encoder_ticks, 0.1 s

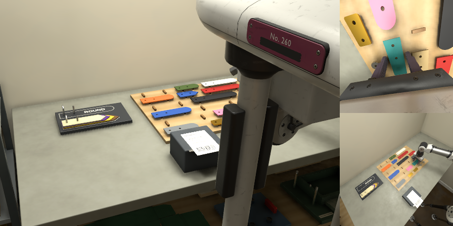R joints 83 95 -93 101 95 -87 -71, 672 -275 31, -1 0 -100, 100 -2 -1, 50. Torso joints 615. Base. Camera -343 493 620, 82 -35 -45, -39 -92 1
2989,3126,994,3193,3123,1060,1236,50,615,0,0,2048

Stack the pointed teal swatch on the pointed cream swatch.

2989,3125,994,3192,3123,1059,1231,30,615,0,0,2048
